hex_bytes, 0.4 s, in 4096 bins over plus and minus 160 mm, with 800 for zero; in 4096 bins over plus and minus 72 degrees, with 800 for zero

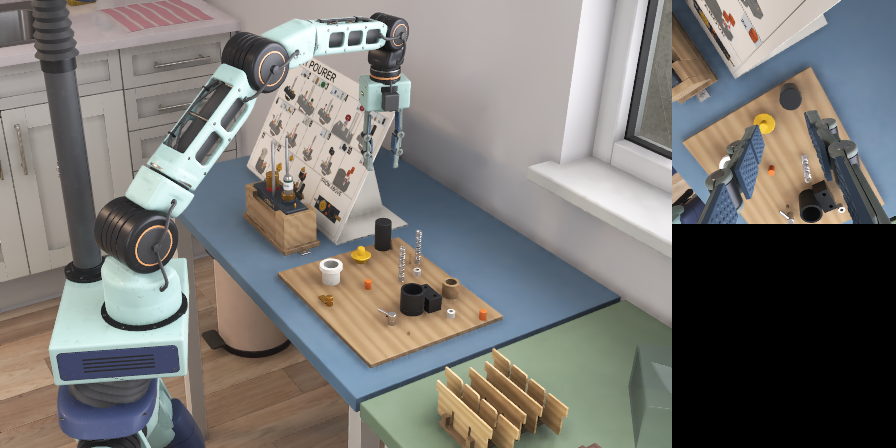R 103 780 1738, -1 100 1, 96 1 26, 45. Base. Camera 1001, 0 48 88, 100 -1 0

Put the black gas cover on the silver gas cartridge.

79D874BA37F97FD7DDAC2800800800
